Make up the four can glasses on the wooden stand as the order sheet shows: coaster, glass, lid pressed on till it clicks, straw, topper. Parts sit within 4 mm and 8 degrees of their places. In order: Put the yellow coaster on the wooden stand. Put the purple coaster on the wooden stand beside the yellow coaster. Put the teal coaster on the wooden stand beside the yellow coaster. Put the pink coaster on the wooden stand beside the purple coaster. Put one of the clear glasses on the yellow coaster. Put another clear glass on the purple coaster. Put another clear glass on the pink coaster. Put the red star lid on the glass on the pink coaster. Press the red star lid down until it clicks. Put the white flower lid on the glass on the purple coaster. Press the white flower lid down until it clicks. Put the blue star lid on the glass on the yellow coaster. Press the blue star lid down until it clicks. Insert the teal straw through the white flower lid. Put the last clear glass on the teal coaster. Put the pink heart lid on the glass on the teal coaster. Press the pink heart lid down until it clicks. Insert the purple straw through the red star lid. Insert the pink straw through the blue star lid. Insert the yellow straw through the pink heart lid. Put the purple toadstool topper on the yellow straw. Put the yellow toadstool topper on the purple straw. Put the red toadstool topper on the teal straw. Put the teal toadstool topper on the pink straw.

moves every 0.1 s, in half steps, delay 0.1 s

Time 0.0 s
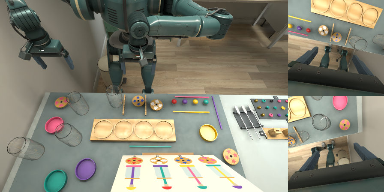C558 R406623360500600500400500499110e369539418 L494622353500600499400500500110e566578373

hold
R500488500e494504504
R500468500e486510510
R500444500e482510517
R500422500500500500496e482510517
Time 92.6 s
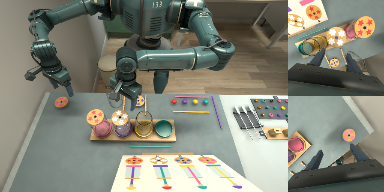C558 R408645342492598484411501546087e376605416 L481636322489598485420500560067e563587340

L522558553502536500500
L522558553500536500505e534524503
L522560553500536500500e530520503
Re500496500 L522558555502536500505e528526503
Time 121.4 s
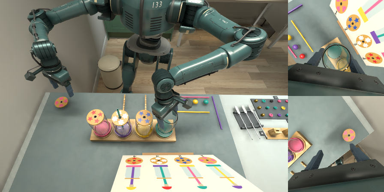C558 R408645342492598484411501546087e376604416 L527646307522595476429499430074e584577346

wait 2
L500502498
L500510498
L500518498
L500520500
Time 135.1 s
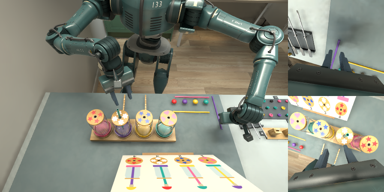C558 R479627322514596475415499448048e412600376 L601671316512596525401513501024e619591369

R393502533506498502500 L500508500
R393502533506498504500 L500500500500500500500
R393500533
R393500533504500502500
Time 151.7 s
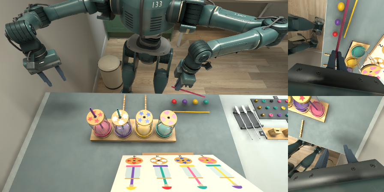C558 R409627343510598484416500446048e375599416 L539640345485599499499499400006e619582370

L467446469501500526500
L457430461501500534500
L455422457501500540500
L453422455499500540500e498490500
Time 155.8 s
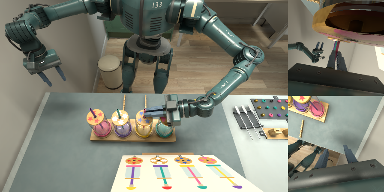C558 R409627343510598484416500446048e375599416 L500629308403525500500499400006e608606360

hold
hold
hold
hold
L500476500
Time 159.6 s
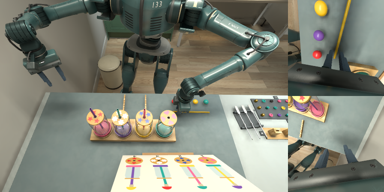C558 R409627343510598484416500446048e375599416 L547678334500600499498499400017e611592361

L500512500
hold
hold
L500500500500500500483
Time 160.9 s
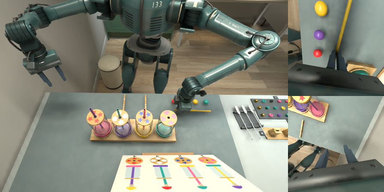C558 R409627343510598484416500446048e375599416 L546671333495600500498500400006e614590363

L479418477505504536500
L477422477505504540500e525488531
L475424477505506540500
L477426477505506538500
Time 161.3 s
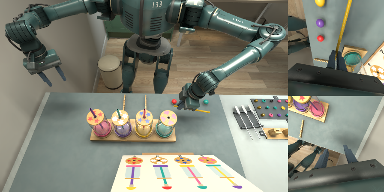C558 R409627343510598484416500446048e375599416 L542654328468595504494502400006e620588370

L481440483505504530500
L488458488503502522500
L494478492500502512500
L498492496500500504500
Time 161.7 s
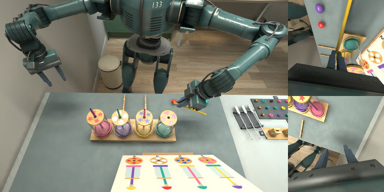C558 R409627343510598484416500446048e375599416 L539644326452588507491503400006e621588372

L500500500
hold
hold
hold
L496484496502502508500
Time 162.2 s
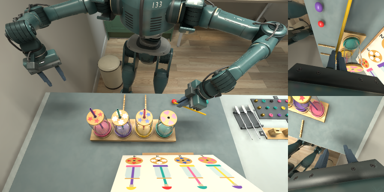C558 R409627343510598484416500446048e375599416 L539644326452588507491503400006e621588372

L490466490503502518500
L485444482503504528500
L481428479505504534500
L479420477505504538500
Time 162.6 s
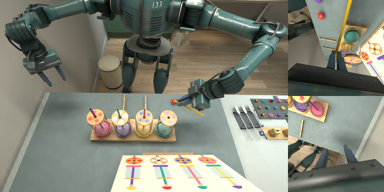C558 R409627343510598484416500446048e375599416 L536633322437577511488504401006e621588373

L479420479505504538500
L479420477505506540500e494498492
L479420477505506540500e490496486
L481418477505504538500e490500486
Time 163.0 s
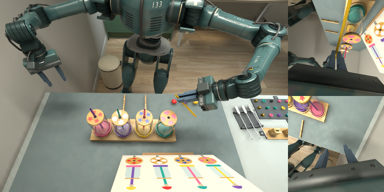C558 R409627343510598484416500446048e375599416 L532618318421559516483504402006e621588371

L481418479505504538500e488502484
L483418476505504540500e485502482
L483418476505506540500
L483418476505506540500
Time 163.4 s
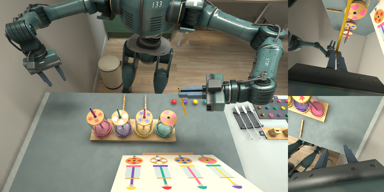C558 R409628343510598484416500446048e375599416 L528598313407530522478503403006e617588367

L483424478505504538500
L485454478505504536500
L489488480505504534500
L494522486503502522500
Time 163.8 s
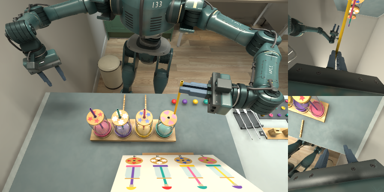C558 R409627343510598484416500446048e375599416 L525588309404507526474500403006e613590363

L498538496
L500528500
hold
hold
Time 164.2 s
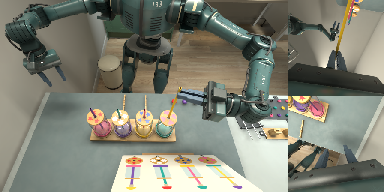C558 R409627343510598484416500446048e375599416 L525593308404500526474499404006e612595361

hold
L500506502
L502512502
L502516502
L502520500
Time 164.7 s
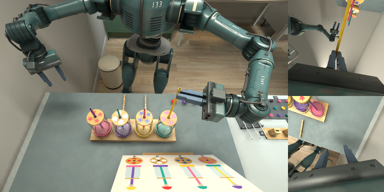C558 R409627343510598484416500446048e375599416 L525595308404500526474499404006e612596362

L500534500
L498548500
L498562500e496514498
L500574500
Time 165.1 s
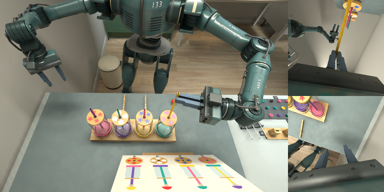C558 R409627343510598484416500446048e375599416 L525603308404500526474499404006e611599361

L500580500502500500500
L500580500
L500572500
L500562500
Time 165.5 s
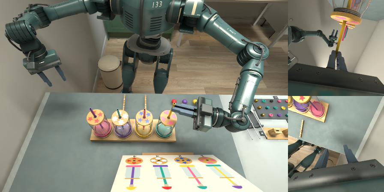C558 R409627342510598484416500446048e375599416 L525618308404500526474500404006e610603361

L498544500
L500530500
L500514500
hold
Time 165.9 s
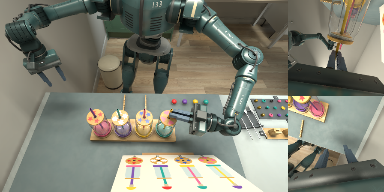C558 R409627342510598484416500446048e375599416 L525629308403500526474500403006e608608360

hold
L500502500500500500515
hold
hold
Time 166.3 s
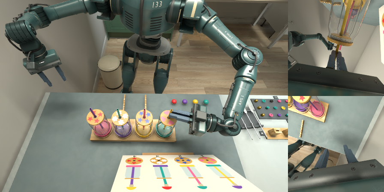C558 R409627343510598484416500446048e375599416 L525629308403500526474500403011e608608360

hold
hold
hold
L500476500
L500450502500500498500e512468502
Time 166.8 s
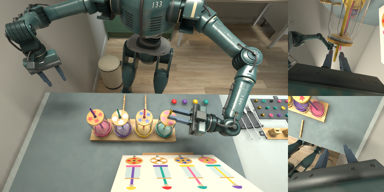C558 R409627342510598484416500446048e375599416 L525629308404500526474500404021e608607360

L504424506496500492500e522454509
L508414514494502486503
L515438522489504476500
L519476529487504468500
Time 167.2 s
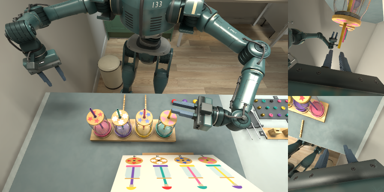C558 R409627342510598484416500446048e375599416 L526615309404506527473499404024e612600362

L521512531487504466500
L521534531487504466503
L523546531487504464500
L523548531485504464500
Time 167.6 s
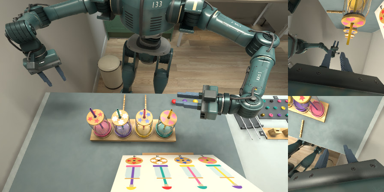C558 R409627343510598484416500446048e375599416 L530615316409531527470496405027e617594367

L523550533485506464500
L523548531485506466505
L525548531487504464500
L525548531487504464500
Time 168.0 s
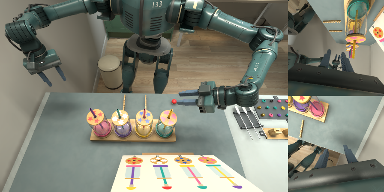C558 R409627343510598484416500446048e375599416 L535625323421556525466494406032e621592372

L525548531485504464500
L525548529485504464503
L527546529487504466500
L527544529487506466500e506492512
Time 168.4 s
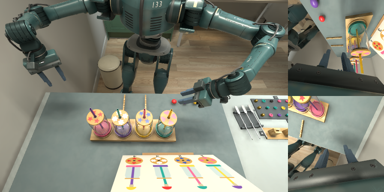C558 R409627343510598484416500446048e375599416 L541637330442579518461493408035e624590376

L527544529487506464500e504492508
L527544529485504464504e502494506
L527546531485504464500
L527544529487504464500
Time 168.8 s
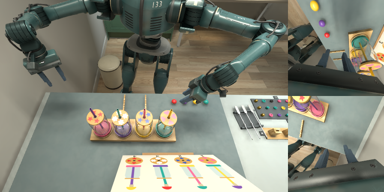C558 R409628343510598484416500446048e375599416 L547646336465593510457494410039e625589378

L527544529487504464500
L527542529485504464505
L527540529485504466500
L527542529487504466500
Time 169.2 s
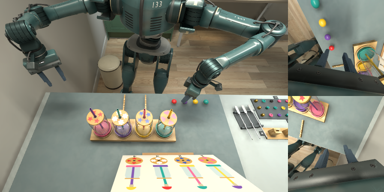C558 R409627342510598484416500446048e375599416 L552655341487599502453496412044e625590377

L527546527487504466500
L525548525487504468500
L517548518491502478500
L508544508
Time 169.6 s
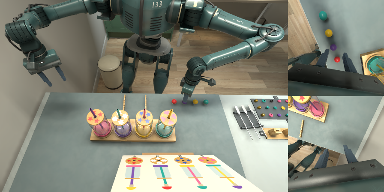C558 R409627343510598484416500446048e375599416 L558666347513599491450498413044e621593372

L502528502500500498500
hold
hold
L500500500
